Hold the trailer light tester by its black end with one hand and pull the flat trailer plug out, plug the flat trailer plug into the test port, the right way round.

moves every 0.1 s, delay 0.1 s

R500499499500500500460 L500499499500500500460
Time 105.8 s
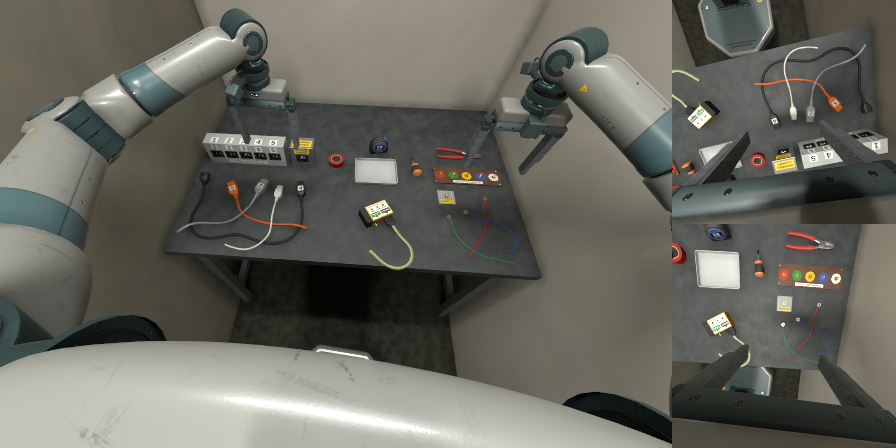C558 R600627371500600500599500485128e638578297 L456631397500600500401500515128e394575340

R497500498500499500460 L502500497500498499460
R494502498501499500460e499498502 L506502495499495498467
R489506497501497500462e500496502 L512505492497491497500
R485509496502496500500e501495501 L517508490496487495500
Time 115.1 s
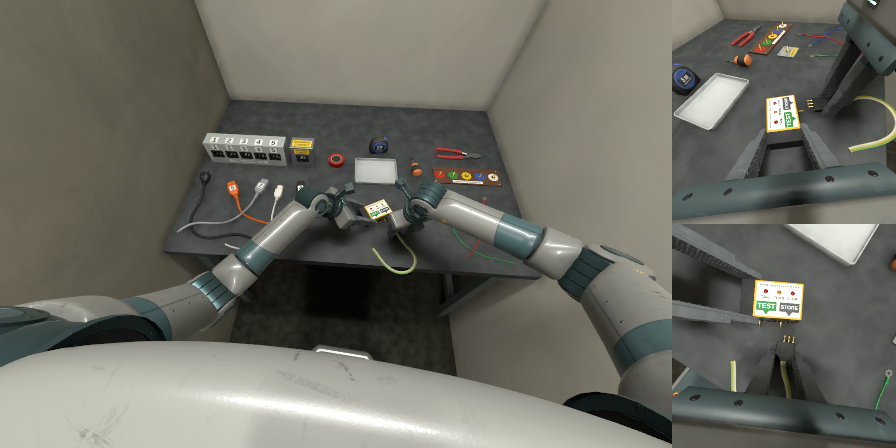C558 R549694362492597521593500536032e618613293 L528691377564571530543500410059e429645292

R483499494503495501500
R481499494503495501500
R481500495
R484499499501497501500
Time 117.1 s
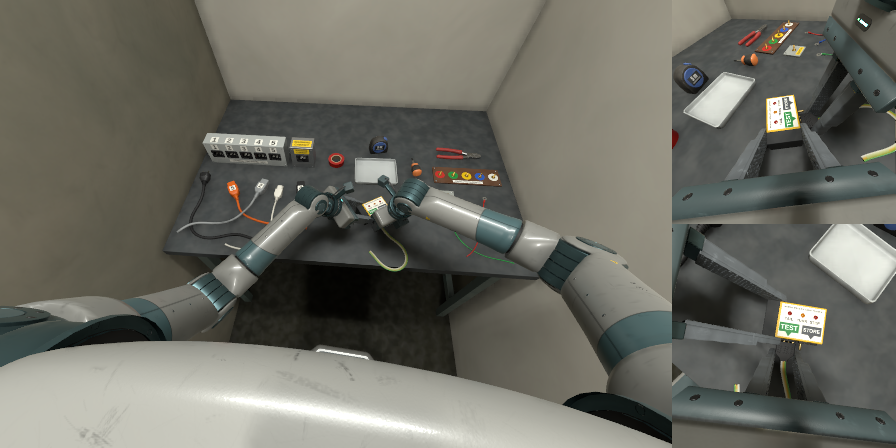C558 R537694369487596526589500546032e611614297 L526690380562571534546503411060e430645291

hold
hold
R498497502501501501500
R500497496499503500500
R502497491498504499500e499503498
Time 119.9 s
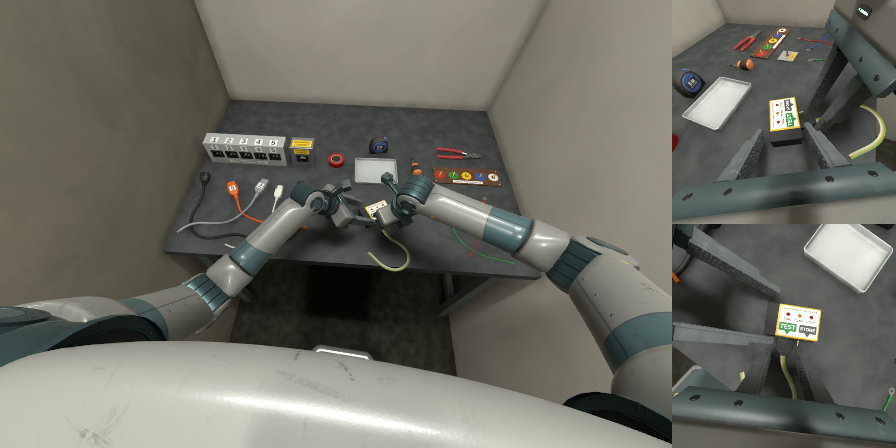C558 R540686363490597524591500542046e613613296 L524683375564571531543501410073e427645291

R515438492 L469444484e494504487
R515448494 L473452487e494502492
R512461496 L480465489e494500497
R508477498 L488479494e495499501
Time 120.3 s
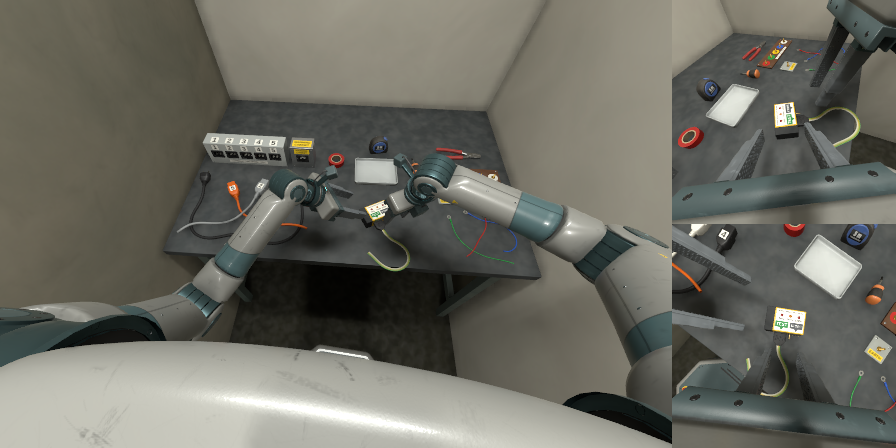C558 R545667362490596524591499542046e622603298 L515665371564571531543501410073e423646286

Le498499502
R501496499
hold
hold
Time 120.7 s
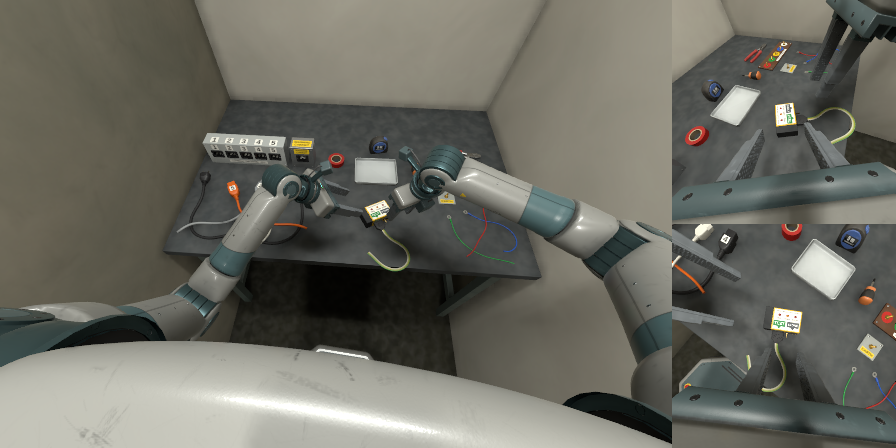C558 R546664361490597524591500542046e623602298 L513663370564571531543500410073e422646286

hold
hold
hold
hold
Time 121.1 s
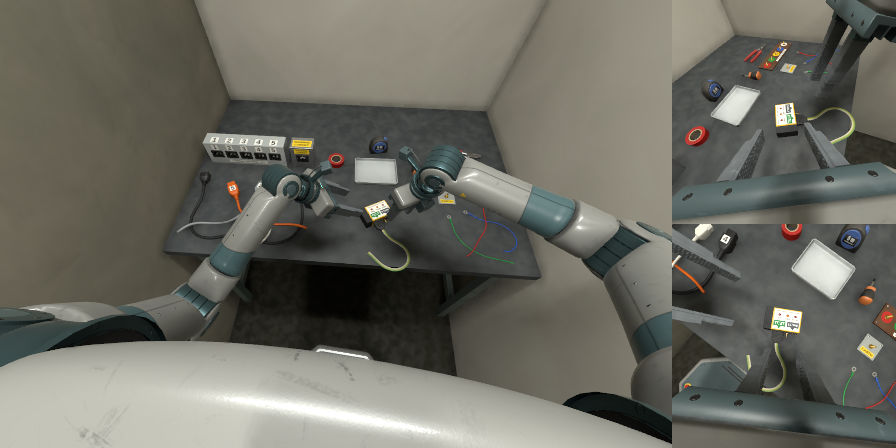C558 R546664361490597524591500542046e623602298 L513663370564571531543500410073e422646286

hold
hold
hold
hold
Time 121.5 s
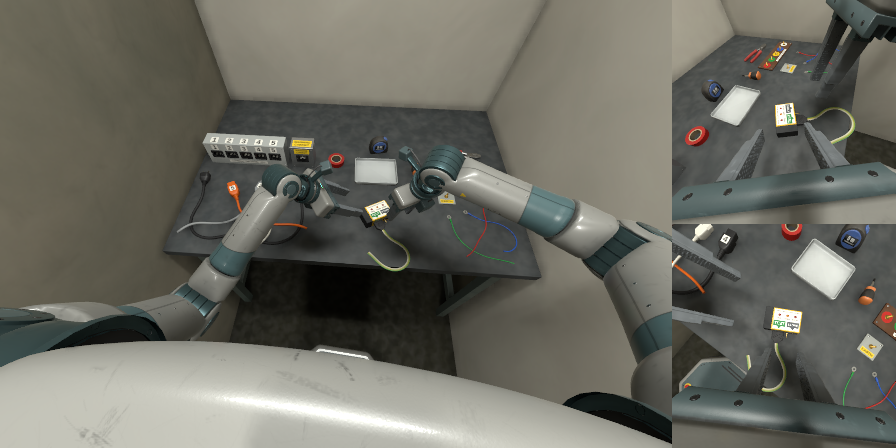C558 R546664361490597524591500542046e623602298 L513663370564571531543500410073e422646286

done
